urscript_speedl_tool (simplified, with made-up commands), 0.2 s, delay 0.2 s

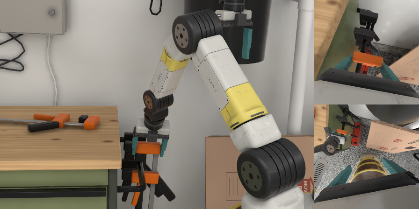R 240 290 1631, 0 100 0, 85 0 52, 110. L -16 649 1718, -12 87 49, 99 8 9, 86. Camera 1566, 1 27 96, 100 -3 0

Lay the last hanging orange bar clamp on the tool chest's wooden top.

right: speedl(in_tool([0.000, 0.002, 0.000, 0.00, 0.00, 0.00]), a=5)
right: rq_move(0)
left: speedl(in_tool([0.010, 0.098, -0.029, -0.10, -0.08, 0.04]), a=5)
left: rq_move(79)
